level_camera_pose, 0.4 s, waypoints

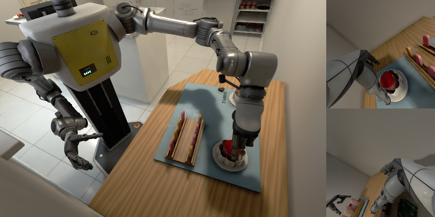R -310 514 311, 99 -4 -12, -11 6 -99, 104, tips 9 -10 133, 25 112 135, 7 113 135, -11 113 131. L 187 463 281, 1 100 -3, 30 3 95, 73, tips 9 10 133, 17 -112 135, 7 -47 80, -11 -43 71. Base. Camera 1420, -7 72 69, 100 9 0
R423629328599496488489506401104t500500500i500500500m500500500r500500500 L547616320501600497530503595073t500500500i500500500m500500500r500500500 B500500500

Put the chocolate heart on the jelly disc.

L548608327506600496517502598054t502486501i500512501r500500499
